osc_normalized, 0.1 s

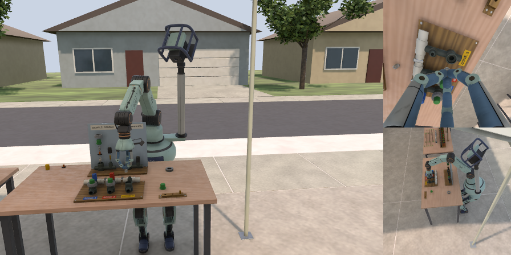R 555 -118 141, 6 0 -100, 98 -20 6, 1, tips 0 -8 147, 7 4 147, -8 5 146. Base. Camera 2027 84 685, -97 9 -23, 10 100 -1

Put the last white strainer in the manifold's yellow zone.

[0.030, 0.014, -0.066, 0.000, 0.000, 0.000, 1.00, 0.000, 0.000, 0.000, 0.000, 0.000, 0.000, 0.000, 0.000, 0.000, 0.000, 0.000, 0.000]
